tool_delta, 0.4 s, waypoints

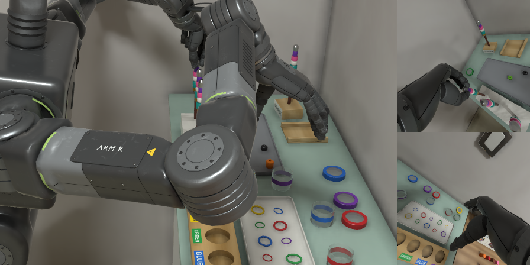R 165 529 987, 0 100 0, 100 0 7, 96, tips 15 -12 123, 21 106 124, 4 106 125, -13 107 122, -28 104 102. L 23 623 1480, -1 100 0, -45 0 -89, 6, tips 15 -35 124, 24 -55 125, 6 -58 125, -10 -40 65, -21 -39 59. Base. Camera 1584, 2 48 88, 100 -4 0

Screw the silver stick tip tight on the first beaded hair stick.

R500500500500500500500 L499500499500501531494t501493498i499503499m500503498r500500496l501499496 B500500500
